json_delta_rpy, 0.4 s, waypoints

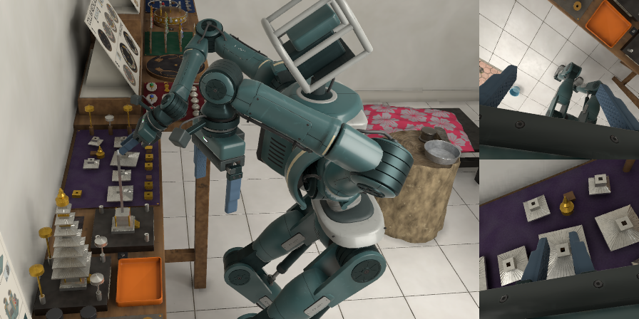R 522 -221 52, 71 -10 -70, -15 -99 -1, 28. L 323 383 337, 2 3 -100, 37 -93 -2, 110. Base. Camera 423 1172 923, -15 -82 -55, -99 14 6

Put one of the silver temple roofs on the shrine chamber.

{"right": {"position": {"x": -1.2, "y": -1.0, "z": -19.5}, "rotation": {"roll": -0.5, "pitch": 0.9, "yaw": 0.3}}, "left": {"position": {"x": 0.0, "y": -0.1, "z": 0.2}}, "base": {"forward": 0.1, "left": 0.1, "turn_left": 0.0}}
